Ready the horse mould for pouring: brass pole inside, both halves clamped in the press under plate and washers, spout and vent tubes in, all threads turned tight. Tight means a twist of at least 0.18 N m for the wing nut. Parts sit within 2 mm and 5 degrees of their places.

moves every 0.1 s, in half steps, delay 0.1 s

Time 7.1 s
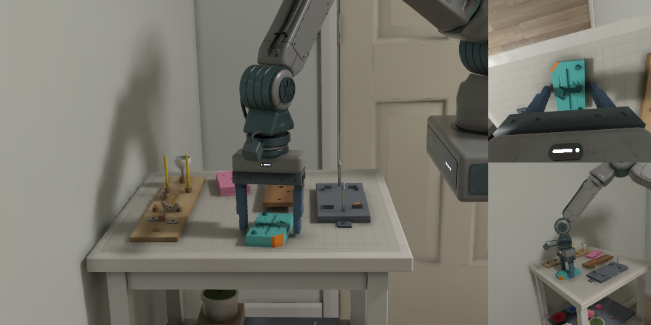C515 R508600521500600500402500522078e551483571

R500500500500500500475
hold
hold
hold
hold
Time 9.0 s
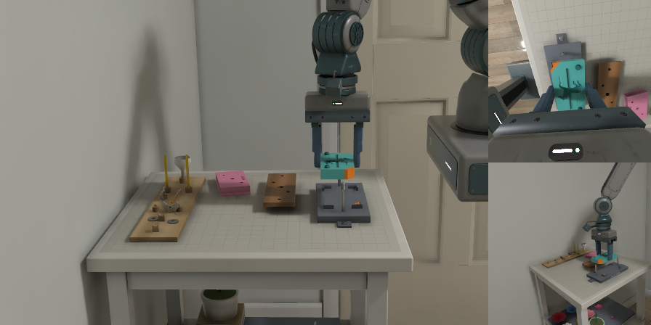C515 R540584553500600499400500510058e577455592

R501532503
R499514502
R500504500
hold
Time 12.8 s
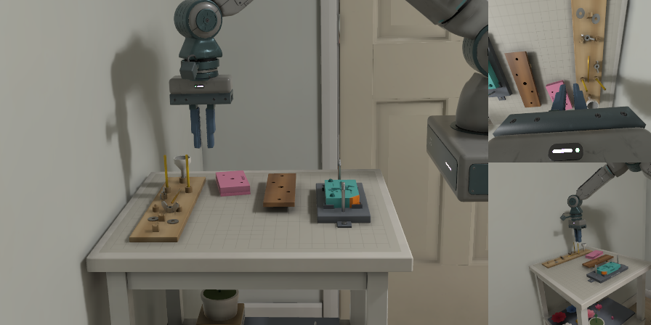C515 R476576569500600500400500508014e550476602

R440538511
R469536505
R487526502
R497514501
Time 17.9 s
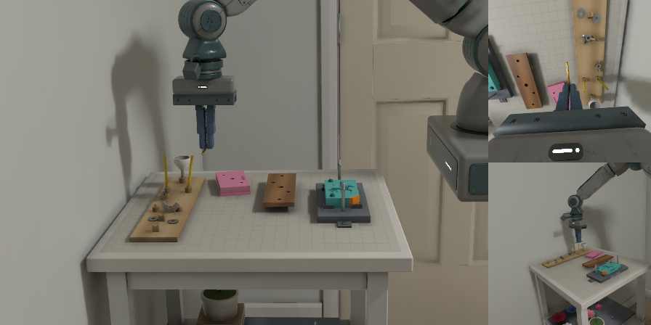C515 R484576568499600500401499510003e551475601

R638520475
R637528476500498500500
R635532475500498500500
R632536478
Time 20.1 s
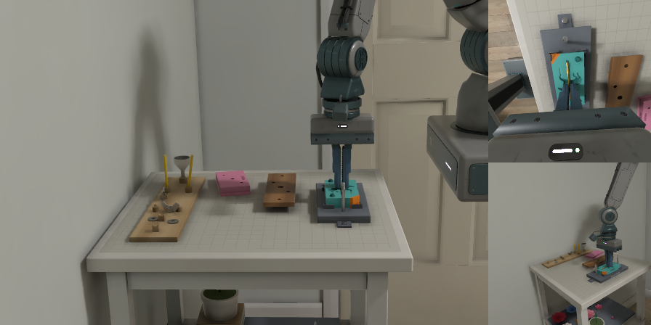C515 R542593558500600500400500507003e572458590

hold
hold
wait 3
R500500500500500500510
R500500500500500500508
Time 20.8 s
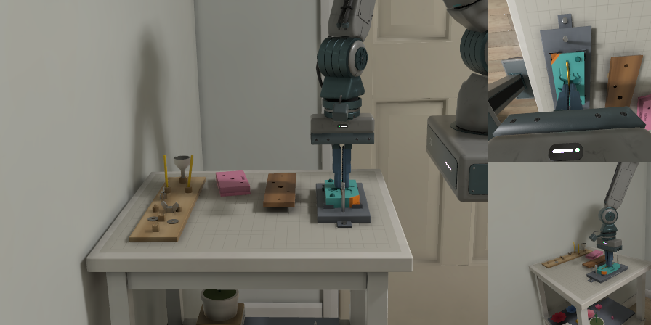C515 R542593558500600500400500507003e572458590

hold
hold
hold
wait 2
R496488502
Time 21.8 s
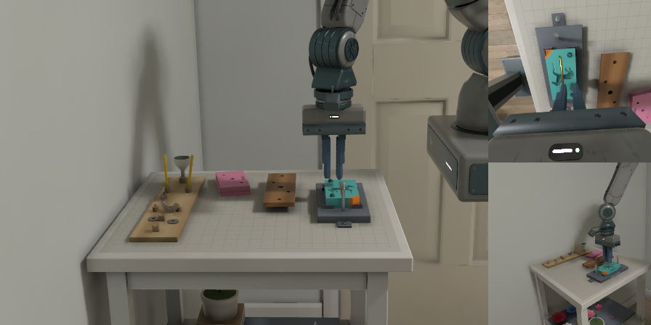C515 R536589561500600500400500505011e573457593

R397488565500488500540
R390496568500488500532
R390502568502488501500
R394506565502488501500
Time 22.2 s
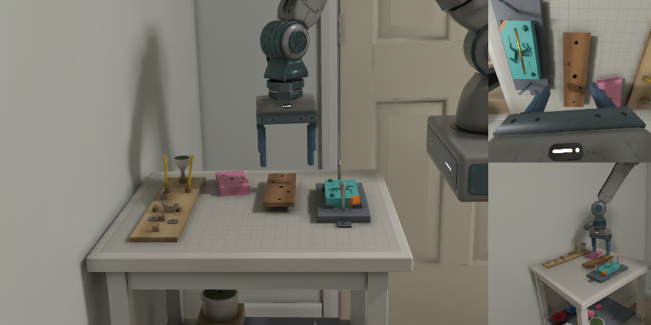C515 R515587574501600500400501497078e566461604

R401508562501488503500
R416510552499490502500
R434512540
R457512526500498500500
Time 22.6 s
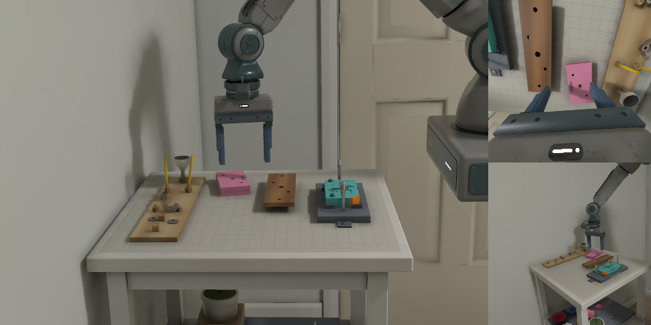C515 R496588586500600499401500489078e557470612

R475512515502498501500
hold
R497502501
hold
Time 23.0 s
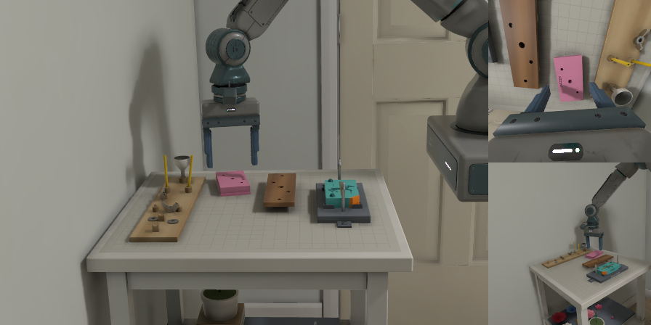C515 R491591589500600500401500488078e553474614

hold
R499510497
R499524495
R499536495500498500500
R499542497
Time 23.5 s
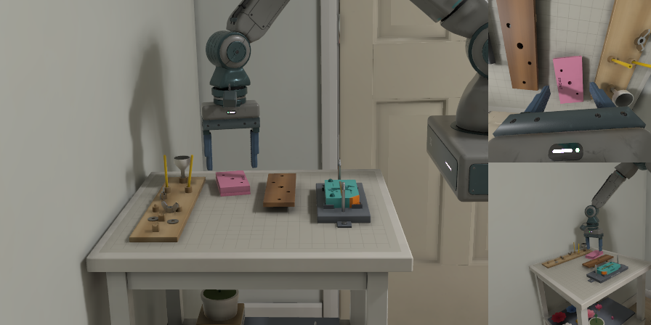C515 R491593588500600500401500488078e552475614

R500534500
R500522500
R500508500
R500502500
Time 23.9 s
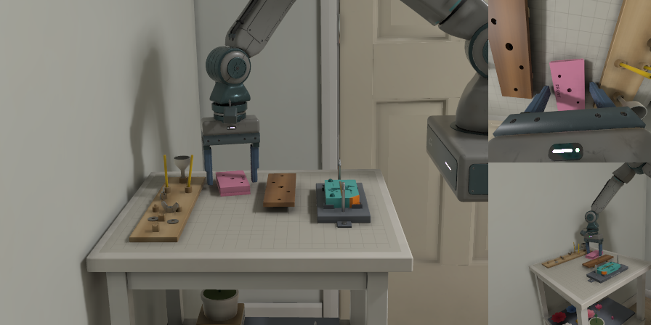C515 R491600588500600500401500487078e549479613

hold
R500500500500500500474
hold
hold
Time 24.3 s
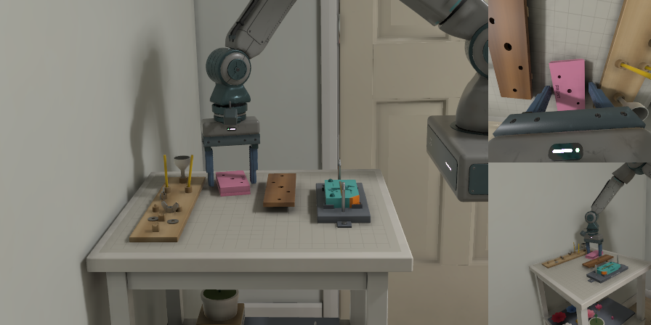C515 R491600588500600500401500487059e549479613

hold
R500500500
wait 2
R504484498
R511466493500502500500
R539444474500504500500
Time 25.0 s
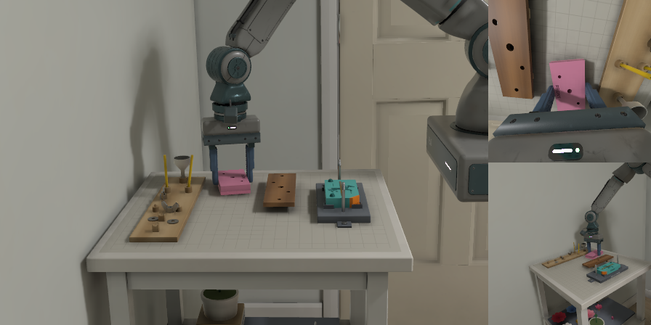C515 R491598588500600500401500487058e549479613

R570434456500508500500
R595434438500510500500
R607440428498512499500
R614452425498514499500
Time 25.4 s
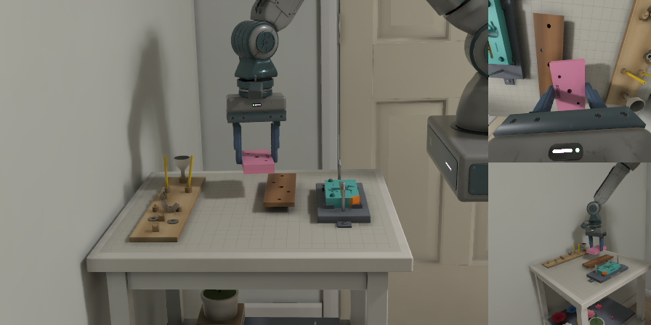C515 R509584576499600500400499494058e564463606

R616462425499514497500
R618480421501514498500
R612498424501512498500
R588526441498510499500
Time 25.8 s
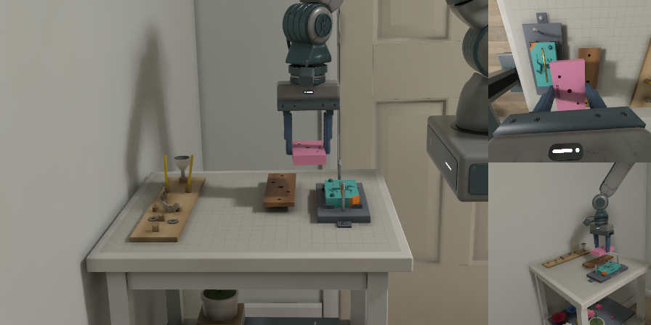C515 R530579562500600500400500503058e575455599

R561546459498506499500
R530548481498504499500
R512534491
R503516499
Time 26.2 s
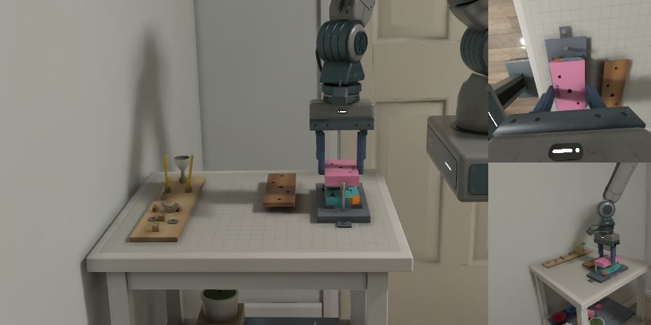C515 R541587555500600500400500507058e576455592

hold
hold
R500500500
hold
R499504502
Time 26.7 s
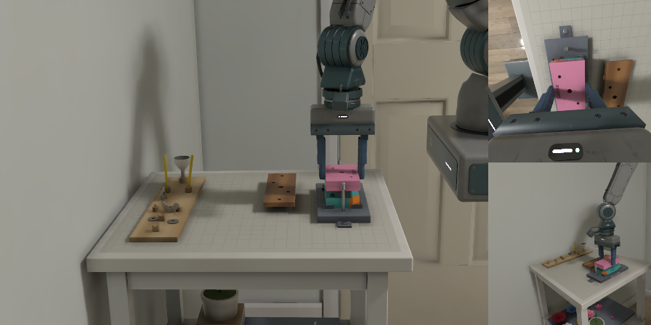C515 R541589555500600500400500507058e575456591

R501508503
R501510503
R500510500
R500510500
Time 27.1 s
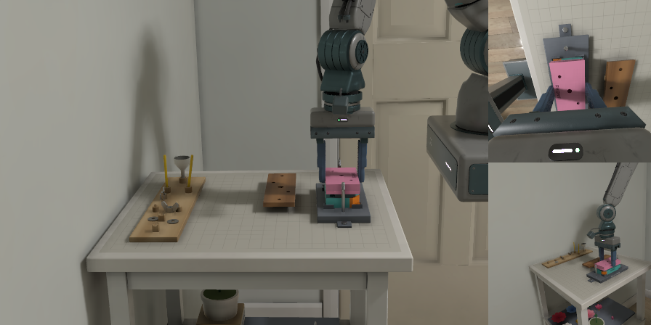C515 R541590555500600500400500507058e574457590

R500508500
hold
R500502500
hold
hold
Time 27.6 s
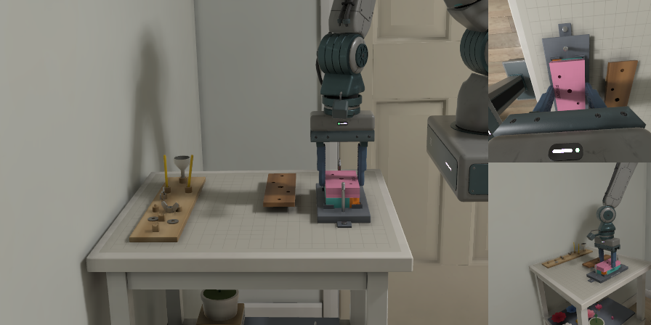C515 R541592555500600500400500507058e572458589

R500502500500500500512
hold
hold
hold
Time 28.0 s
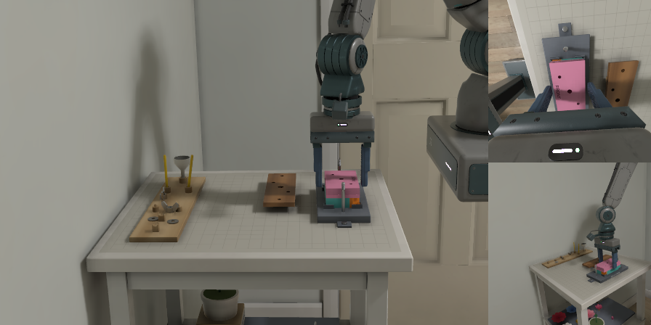C515 R541592555500600500400500507070e572458589

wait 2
R500484500
R495470504
R466464522
R433468539500500500506
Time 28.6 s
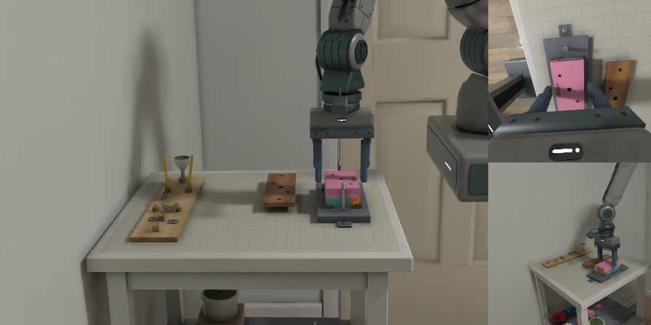C515 R541589555500600500400500507070e574456591

R406480554500502500500
R401494558
R414510551
R433520539
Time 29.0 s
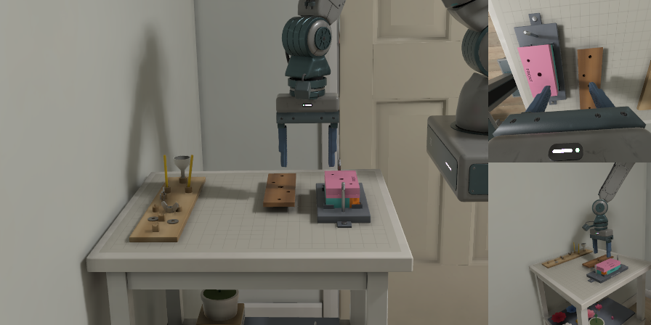C515 R524585565500600500400500508076e570458599

R459524522
R481522512
R495514504
hold
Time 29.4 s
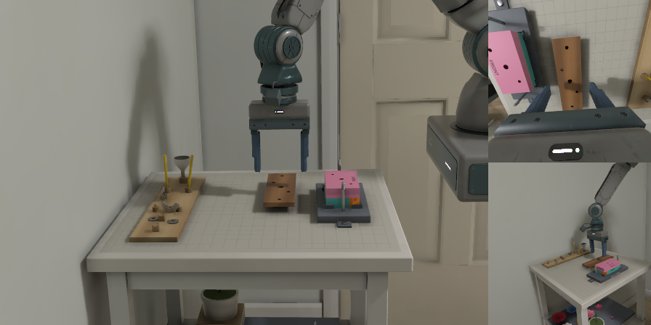C515 R515589570500600500400500508076e563463602

hold
hold
R499510497
R500522496
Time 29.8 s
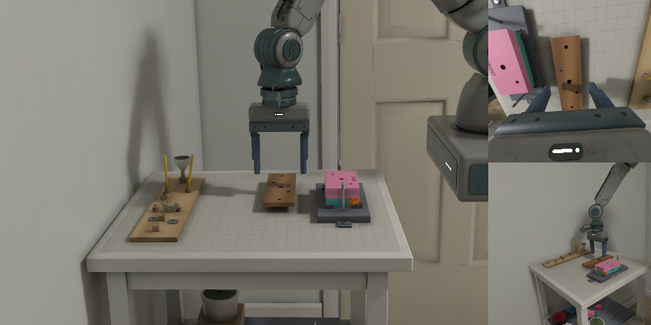C515 R515590570500600500400500508076e562464601

R500532496
R499536497
R498530499
R500520500
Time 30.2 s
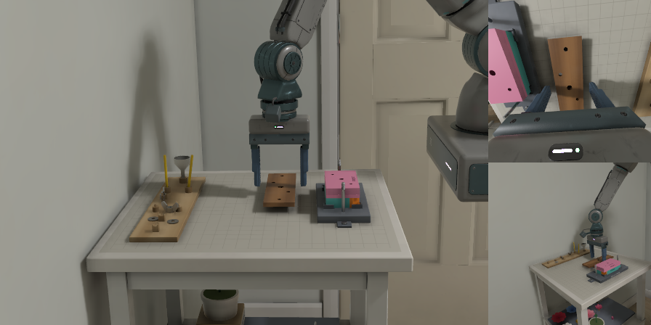C515 R514596570500600500400500508076e559467600

R500508500
hold
hold
R500500500500500500472
hold
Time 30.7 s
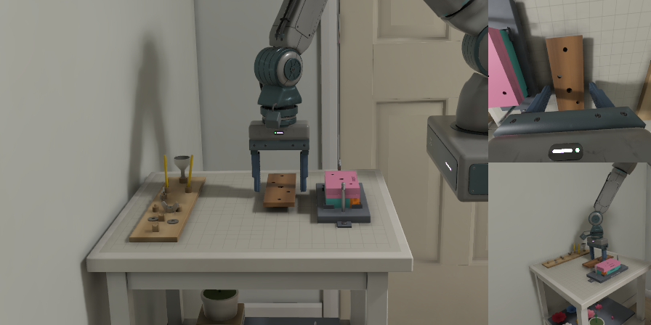C515 R514598570500600500400500508076e558468599

hold
hold
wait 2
R503484499500500500504
R509466496
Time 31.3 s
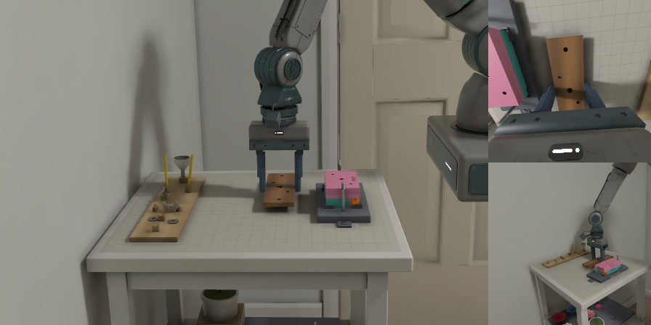C515 R514598570500600500400500508056e558468599

R533442483
R561430467
R587430451
R598442444
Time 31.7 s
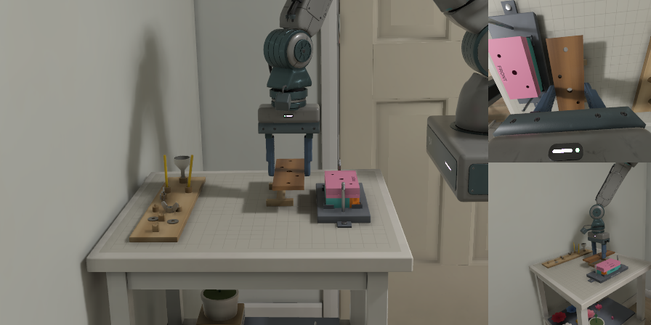C515 R521588566500600500400500508056e567461599

R592468447
R575490459
R545512475
R518520490
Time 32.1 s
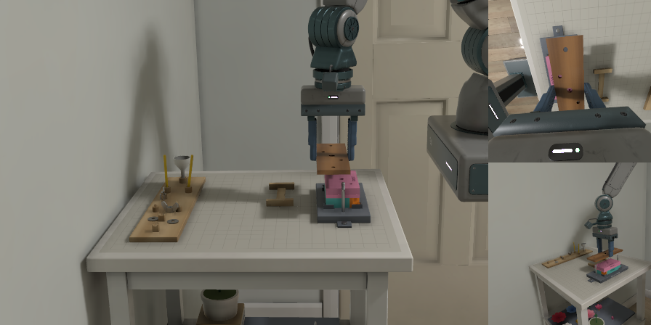C515 R540580555499600500400499508056e580453593

R504516498
hold
hold
hold
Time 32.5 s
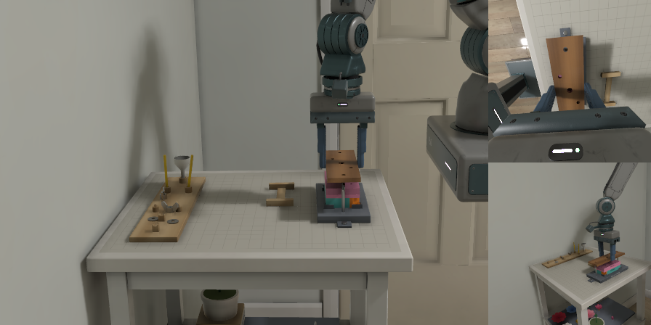C515 R541583555500600500400500508056e579454592

hold
R500500500
hold
R500504500
R502508501
R502510501
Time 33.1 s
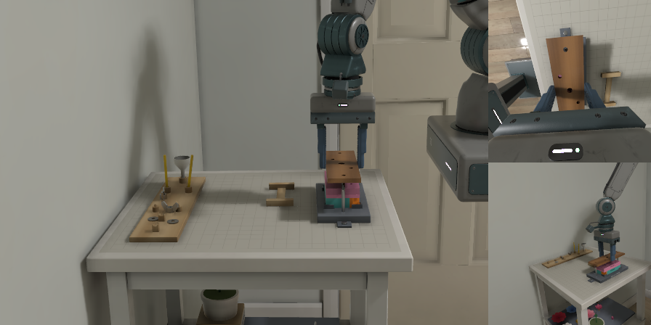C515 R541584555500600500400500508056e578454592

R500510500
R500512500
R502514501
R502512501
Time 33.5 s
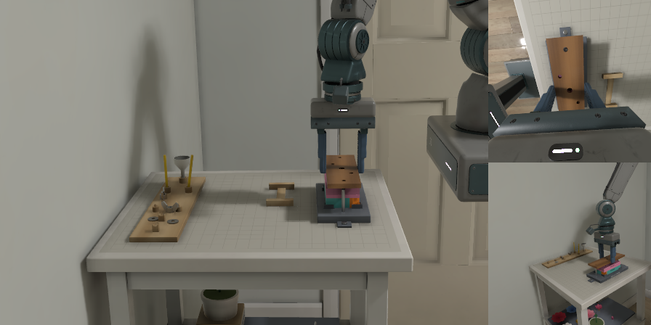C515 R541586555500600500400500508056e576455591

R500512500
R500512500
R500510500
hold
